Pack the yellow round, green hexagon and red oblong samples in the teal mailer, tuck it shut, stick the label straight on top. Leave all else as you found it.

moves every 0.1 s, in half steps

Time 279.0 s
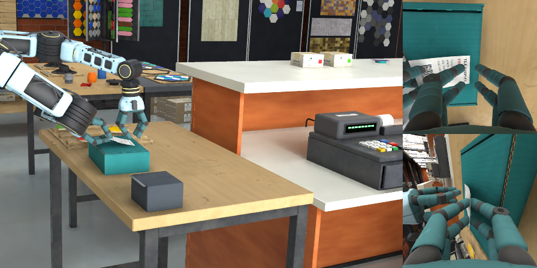C514 R427628744583545533458589484000t519495631i519506631m481504630r481493630e416592659 L448628752505600502593495537016t519516631i519483631m481484631r481517631e373557773

L497534500
L496524499
L496516499
hold
Rt500515492i500477486m500478486 L500512500m500498501
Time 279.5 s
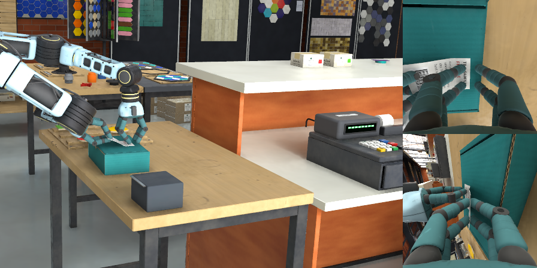C514 R427628744583545533458589483000t519495631i519506631m481505631r481494630e416592659 L447631752505600502593495537015t519516631i519485630m481485630r481517631e373560772

hold
Li500498501m500497501
Li500498501
hold
Rt500508497i500488494m500488494r500510495
Rt500501500i500501500m500501500r500501500 Li500498502m500497502
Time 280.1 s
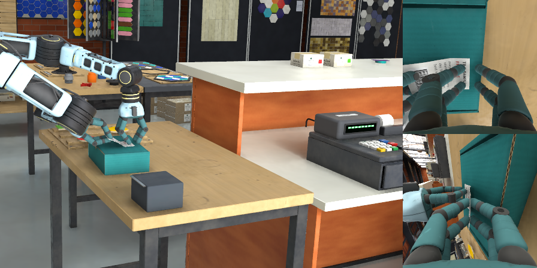C514 R427628744583545533458589483000t519494631i519506631m481505631r481493630e416592659 L448632752505600502593495537016t519516631i519484630m481484630r481517631e373560771

Rt500498500i500502500m500502500r500498500
Rt500496500i500504500m500504500r500496500 Li500497502
Rt500489499i500510499m500511499r500488500 Lm500496502
Rt500488500i500511500m500513500r500490501
Rt500492500i500508500m500513499
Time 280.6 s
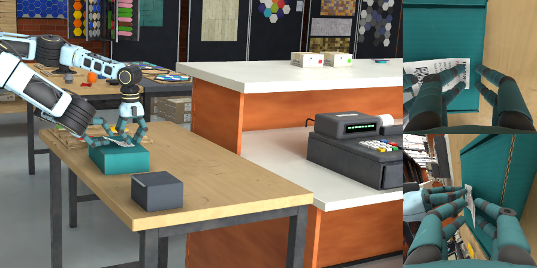C514 R427628744583545533458589484017t519483631i519517631m481517631r481484631e416592659 L448632752505600502593495537016t519516631i519484631m481484631r481517631e373560771

Rm500509499
Li500496502m500495502
Rr500499500
R494500497m500503500
R490500496
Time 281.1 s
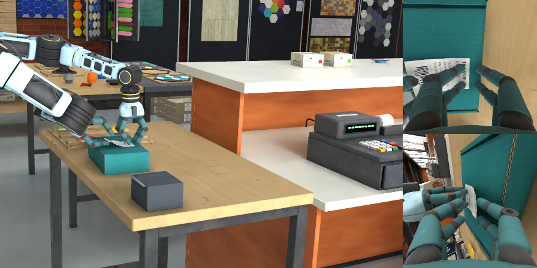C514 R427628744583545532458589484021t519482631i519519631m481521630r481482631e416592659 L448632752505600502593495537016t519516631i519484631m481484631r481517631e373560771

R486500494m500502501
R480500494m500501501 Lm500495502
R475500491
R468500490m500500499
R468492478m500500499
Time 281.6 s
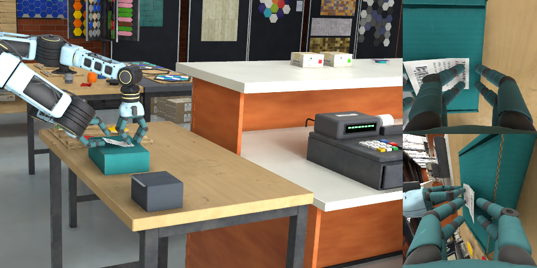C514 R423628743583545533458589484021t519482631i519519631m481521631r481482631e416593659 L448632752505600502593495537017t519516631i519483631m481484631r481517631e373560771

R481480463m500499500
R499474439500500497500m500498500 L500504500499500501500
R521476415503500494500 L500494500499500504500
R538480396503500492500m500498500 L483488500497500506500e497486511
R547484385504500490500 L451488498e478472555
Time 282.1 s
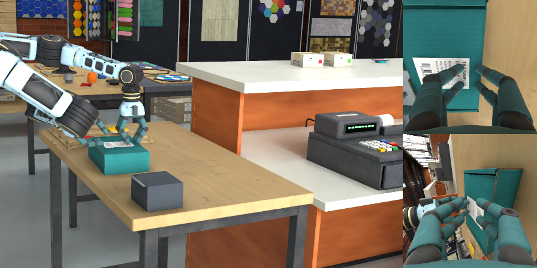C514 R425623728584542534461591484021t519482631i519519631m481519631r481482631e419591648 L447631752502600501593498537019t519516631i519481632m481480633r481517631e373560771

R545484380503500489500 L435496496i500500499m500500499
R544486382504500487500 L445512498i500502499m500503499
R542486392503502489500e503452383 L469518500
R541488404503502492500e496452395 L489516500i500502499m500503499
R531492428501502493500e492464424 L497504500
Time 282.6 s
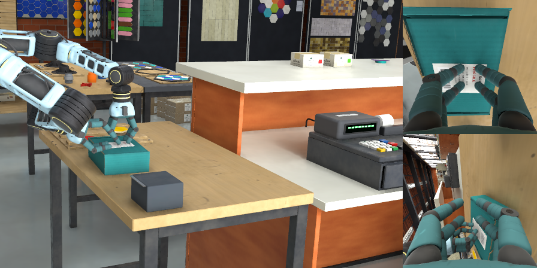C514 R433621707587536535467593487021t519482631i519519631m481518631r481482631e421582623 L439632752502600501593497537017t519516631i519483631m481483631r481517631e370557780

R517496458e495478455 L499492501
L483486494
L454486484
L441496480
L451512484
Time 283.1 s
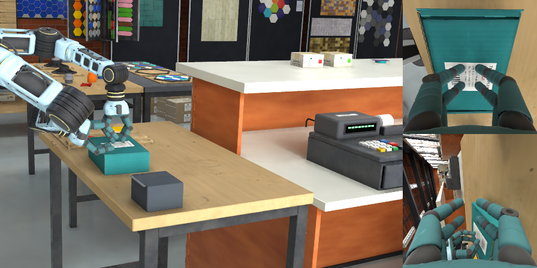C514 R436620702587534535469594487021t519482631i519519631m481518631r481482631e420579617 L433631750502600501593497537017t519516631i519484631m481483631r481517631e367555784

L475520491
hold
L500502500
L500490500
L503484489
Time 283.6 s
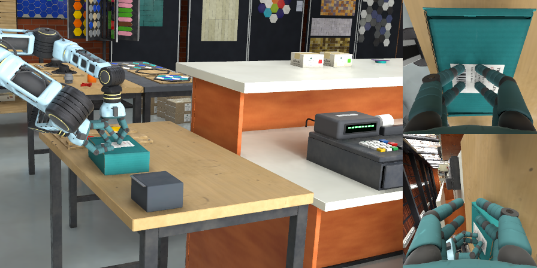C514 R436620702587534535468594487021t519482631i519519631m481518631r481482631e420579618 L432632749502600500593498537016t519516631i519484631m481483631r481517631e367555785

L510484468
R497498500 L513496459
L509512466
L504520484e513510479
hold
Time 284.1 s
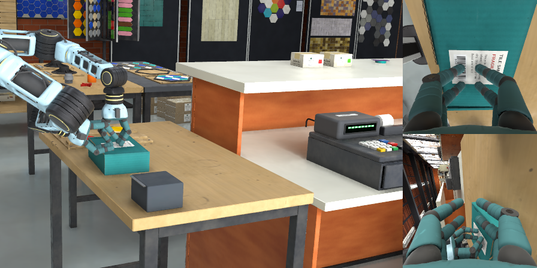C514 R436620702587534535468594487021t519482631i519519631m481518631r481482631e420580618 L434632743502600501593498537017t519516631i519484631m481484631r481517631e369556781

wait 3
Lt500501501
hold
hold
R500500503
Lm500499500r500500501
hold
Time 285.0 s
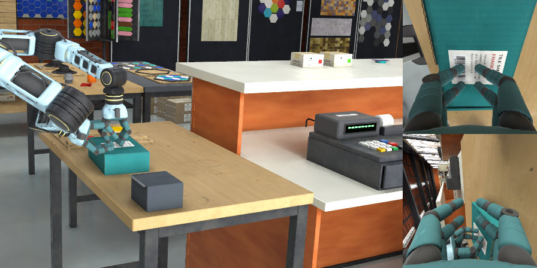C514 R436620702587534535469594487021t519482631i519519631m481518631r481482631e421580618 L434632743502600501593497537016t519516631i519484631m481483631r481516631e369556780

Lt500502501
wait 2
R500496494t500488500i500512500m500512500r500488500 L494476506t499516500i500488500m500489500r500514500
R503492489t500480500i500519500m500520500r500480500 L491446514t499529499i500478500m500479500r500527499
R504488482m500518500r500482500 L480426545t500526499i500480500
R506484477i500511500 L464428575t500510500r500513500e454454565
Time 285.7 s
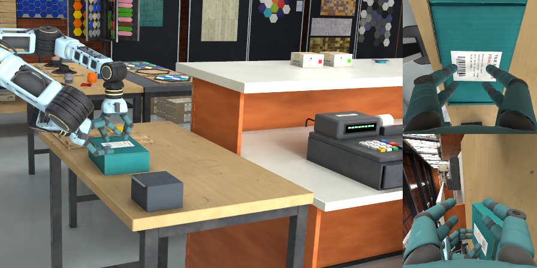C514 R437620701587534535468594487046t519468631i519530631m481531631r481470631e420579616 L434628744502600500593498537048t518535631i519471631m481471631r481532631e368553783

R506484475 L449442603t501499500r500502500
R507482473500500500500 L444452617
R507486473 L442460624t500497500
R509486475 L443462622
R507488479 L449466611e429482556
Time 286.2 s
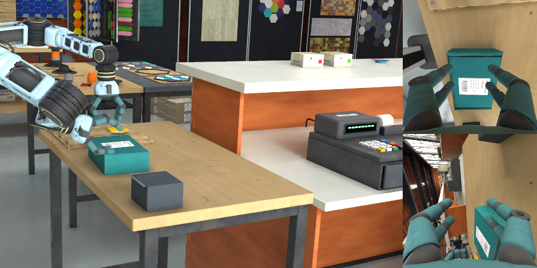C514 R439617695587534535468594487059t519462631i519538631m481538631r481462631e418574609 L423616768503600500593497537060t519538631i519462631m481462631r481539631e353547800

R506490483 L457472593
R503492489 L470482560
L483490531
hold
R499500499
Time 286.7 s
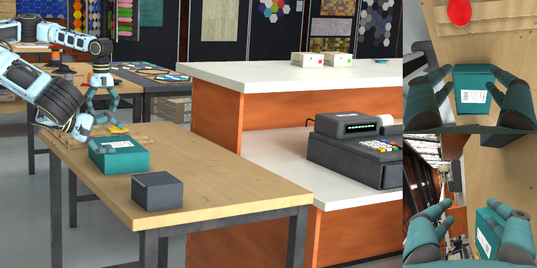C514 R440615693587534535468594487059t519462631i519538631m481538631r481462631e417572606 L418612781502600500593498537059t518538631i519462631m481462631r481538631e345545806

hold
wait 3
R496498499 L499500499
hold
hold
hold
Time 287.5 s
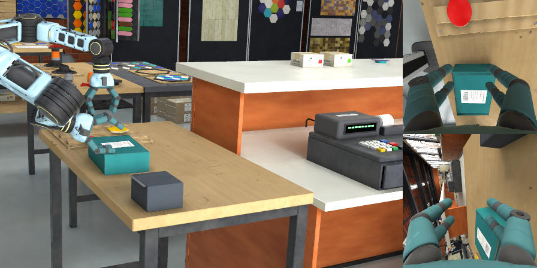C514 R439615693587534535468594487059t519462631i519538631m481538631r481462631e417572606 L418612780502600500593498537059t518538631i519462631m481462631r481538631e345545806

hold
hold
hold
hold
hold
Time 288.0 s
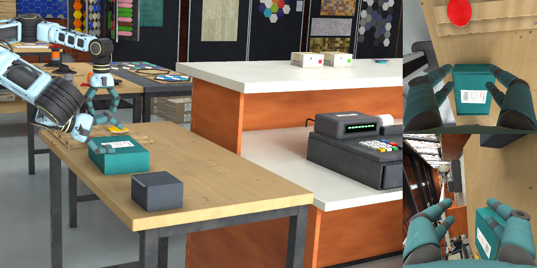C514 R439615693587534535468594487059t519462631i519538631m481538631r481462631e417572606 L418612780502600500593498537059t518538631i519462631m481462631r481538631e345545806

hold
hold
hold
hold
hold
